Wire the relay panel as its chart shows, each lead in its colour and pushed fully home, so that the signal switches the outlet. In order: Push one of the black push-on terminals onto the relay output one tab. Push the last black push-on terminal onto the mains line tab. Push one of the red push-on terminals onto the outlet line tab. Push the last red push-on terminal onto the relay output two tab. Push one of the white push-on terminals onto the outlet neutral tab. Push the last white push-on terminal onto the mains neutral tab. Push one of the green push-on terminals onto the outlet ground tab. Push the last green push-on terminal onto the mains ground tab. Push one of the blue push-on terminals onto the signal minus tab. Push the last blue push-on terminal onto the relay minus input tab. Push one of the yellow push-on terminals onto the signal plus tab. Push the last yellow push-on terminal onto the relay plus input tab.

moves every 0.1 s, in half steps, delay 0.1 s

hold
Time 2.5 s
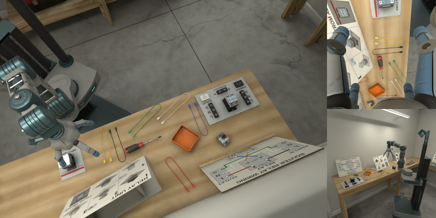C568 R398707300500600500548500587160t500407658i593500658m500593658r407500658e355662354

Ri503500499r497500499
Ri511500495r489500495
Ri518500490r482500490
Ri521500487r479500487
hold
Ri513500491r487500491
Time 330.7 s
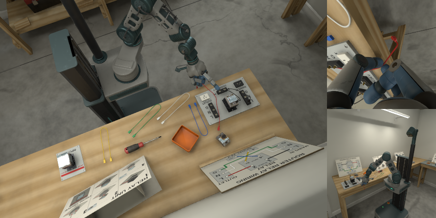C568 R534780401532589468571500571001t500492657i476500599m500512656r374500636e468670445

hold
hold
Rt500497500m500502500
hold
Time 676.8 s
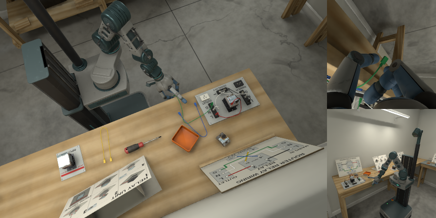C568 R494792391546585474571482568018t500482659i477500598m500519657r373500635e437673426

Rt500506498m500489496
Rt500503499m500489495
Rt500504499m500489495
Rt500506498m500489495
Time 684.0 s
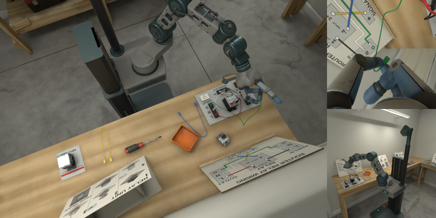C568 R589732350543565438582500557000t500491657i477500598m500510656r373500635e509671437

R537558524495518497500
R527546524496514498500
R517530518497508500500
R506514508497504500500
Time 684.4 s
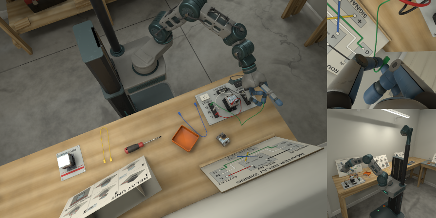C568 R596743353538562431588499548000t500491657i477500598m500510656r373500635e519677438

R502504503
hold
hold
hold
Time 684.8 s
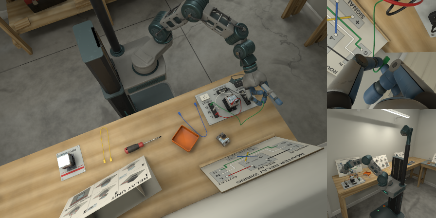C568 R597745354536561430589500546000t500491657i477500598m500510656r373500635e521679439

R500504510500502500500
R500506523500506500500
R500510546497510500500
R500512561496512498500
R495516571497512500500e505518547
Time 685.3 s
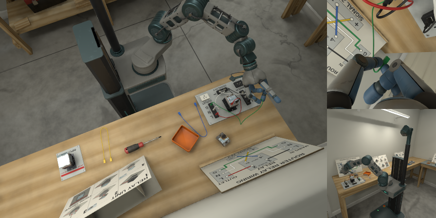C568 R597746359534561428591500542000t500491657i477500598m500510656r373500635e522679442

R488518571497510502500e500518548
R480520567495508504500e495506545
R476524563497504505500e494500538
R474528551e491504530
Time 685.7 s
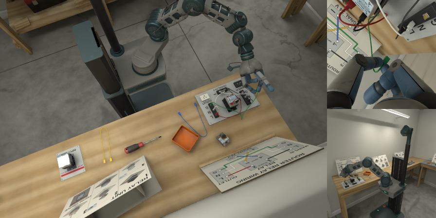C568 R595750374528559425593501536000t500491657i477500598m500510656r373500635e521682451

R477532541500502503500
R481538525500502503500
R487542513
R489542506
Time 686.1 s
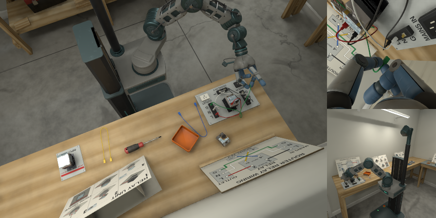C568 R590757383526559424594504535000t500491657i477500598m500510656r373500635e520683457

R491538505
R497532502
R498526501
R500518500
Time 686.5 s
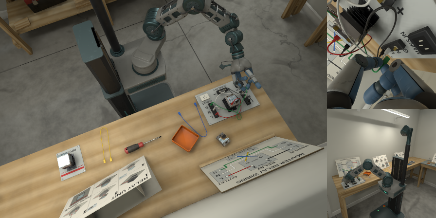C568 R588765384526559424594504535000t500491657i477500598m500510656r373500635e522686457

R499512498
hold
hold
hold
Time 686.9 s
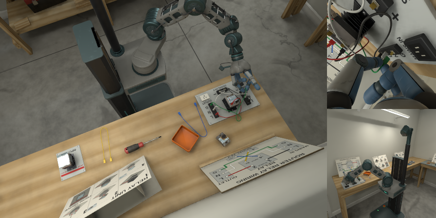C568 R588768383526559424594504535000t500491657i477500598m500510656r373500635e523687456

R501502502503500500500
R501506504504500502500
R500506503
R500506500
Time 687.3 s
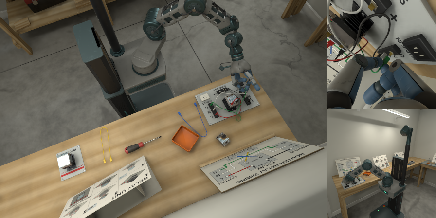C568 R588768384525561425594504535000t500491657i477500598m500510656r373500635e523687456

hold
hold
hold
R500502500
hold
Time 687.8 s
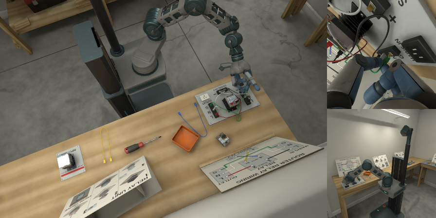C568 R588769384525561425594504535000t500491657i477500598m500510656r373500635e523687456

R500504500
R500506500
R500506500
R501506502t500499501
